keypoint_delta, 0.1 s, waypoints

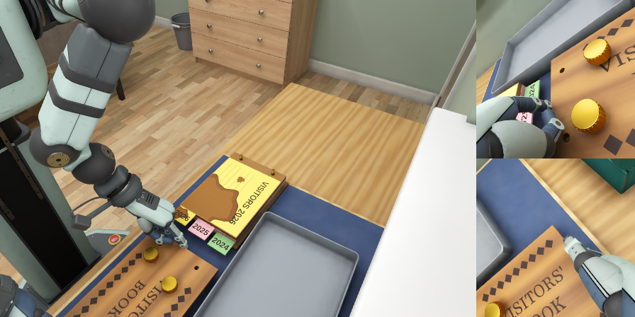R -206 488 208, 69 38 61, 6 81 -58, 25, tips 47 87 62, 22 121 81, 4 128 86, -14 121 82. L -153 558 363, -5 100 -7, -100 -4 7, 0, tips 27 -66 80, 25 -94 102, 4 -34 54, -8 -31 49. Base. Camera 595, 0 68 73, 100 -1 0

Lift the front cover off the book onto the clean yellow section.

R504502506501501496501479515t500500500i500501499m499490510r499488512 L496501496498499497497499496t501499500i508512503m500501500r500500501 B500500500
